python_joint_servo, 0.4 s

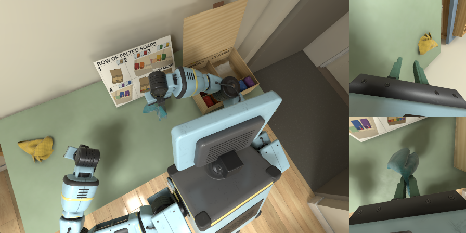R joints 138 -1 -82 68 103 -104 76, 511 56 1041, -1 -1 -100, -7 -100 1, 10. L joints 139 83 -95 121 -118 96 -11, 478 504 975, 38 43 -81, 58 58 58, 30. Torso joints 342. Base. Camera 225 214 1868, 22 -23 -95, -48 -87 10
right.servo_j([2.409, -0.017, -1.427, 1.194, 1.800, -1.808, 1.333])
right.gripper.move(0.010)
left.servo_j([2.421, 1.448, -1.660, 2.111, -2.052, 1.672, -0.185])
left.gripper.move(0.030)
torso.move(0.342)
base.move(0.000, 0.000, 0.000)

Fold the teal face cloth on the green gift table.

right.servo_j([2.494, 0.120, -1.522, 1.262, 1.918, -1.818, 1.264])
right.gripper.move(0.006)
left.servo_j([2.424, 1.448, -1.658, 2.110, -2.050, 1.675, -0.188])
torso.move(0.341)
